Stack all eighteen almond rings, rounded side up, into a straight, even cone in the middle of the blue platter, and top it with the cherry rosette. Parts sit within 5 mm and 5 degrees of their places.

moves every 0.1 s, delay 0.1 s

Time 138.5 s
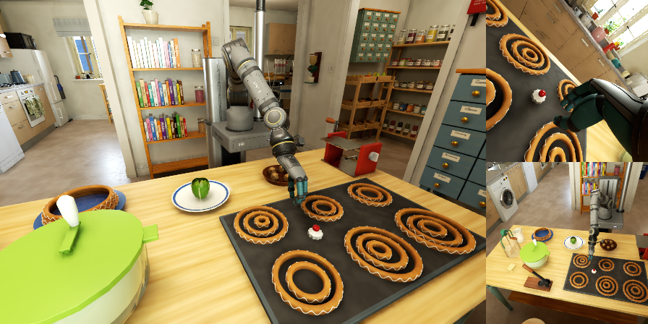C524 R533582372501600493527493404021t513523604i518556605m504556606e493493458

R564503503496480498500
R564503504496480498500
R564503505496480497500
R563504506496480497500
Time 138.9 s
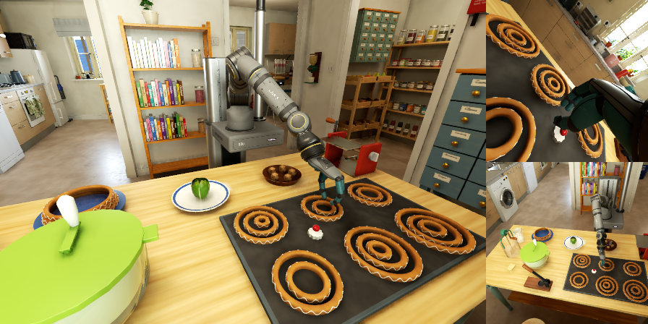C524 R557583374505599489550488414021t513523604i518556605m504556606e497500453

R563504506496480496500
R563504507496480496500
R562504508496481496500
R556506508497483496500
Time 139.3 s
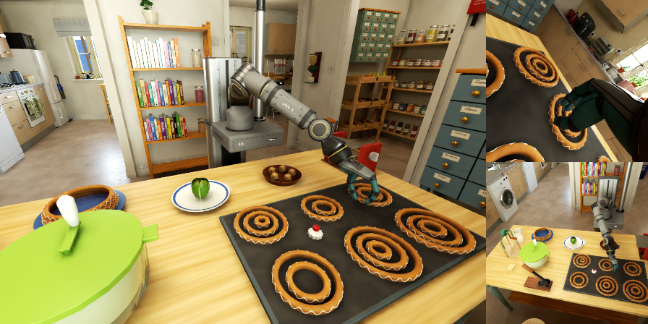C524 R583584376513598486571481432021t513523604i518556605m504556606e502512448

R548507507497485496500
R534508505498489496500
R521507503498493497500
R510505502
